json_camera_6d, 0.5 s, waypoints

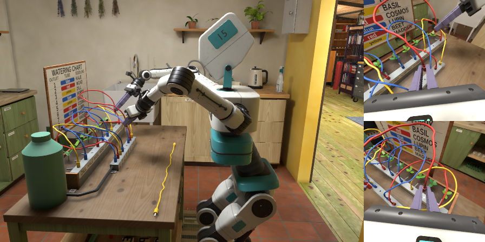R -379 -75 1662, -62 77 -17, -45 -16 88, 12. L -280 9 1466, -54 44 72, 68 -27 68, 12. Base. Camera 570, 1 -96 -27
{"right": {"position": [-0.379, -0.075, 1.662], "rotation": [-0.646, -0.621, -0.444, -0.448, -0.162, 0.879], "gripper": 0.012}, "left": {"position": [-0.280, 0.009, 1.466], "rotation": [-0.495, -0.856, 0.148, 0.677, -0.274, 0.683], "gripper": 0.012}, "base": [0.000, 0.000, 0.000]}

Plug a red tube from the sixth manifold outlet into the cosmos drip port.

{"right": {"position": [-0.381, -0.016, 1.678], "rotation": [-0.610, -0.623, -0.490, -0.449, -0.238, 0.861], "gripper": 0.000}, "left": {"position": [-0.284, 0.075, 1.486], "rotation": [-0.449, -0.873, 0.190, 0.679, -0.196, 0.707], "gripper": 0.000}, "base": [0.000, 0.000, 0.000]}
